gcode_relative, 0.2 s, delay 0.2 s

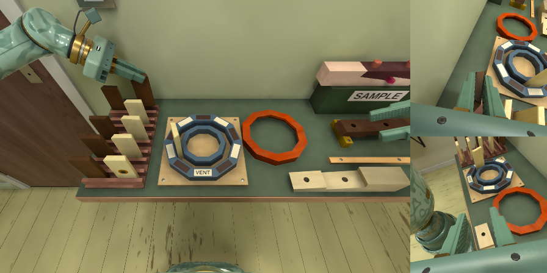R 354 -301 226, 11 83 -55, 99 -14 -1, 34. L 587 176 154, 11 -80 -59, -99 -14 0, 12. Base. Head 0 54. Camera 152 0 472, 59 0 -81, 0 -100 0

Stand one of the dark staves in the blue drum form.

T2 G91 G1 X0.6 Y-19.2 Z1.7 A-0.1 B0.5 C12.0 S0.2
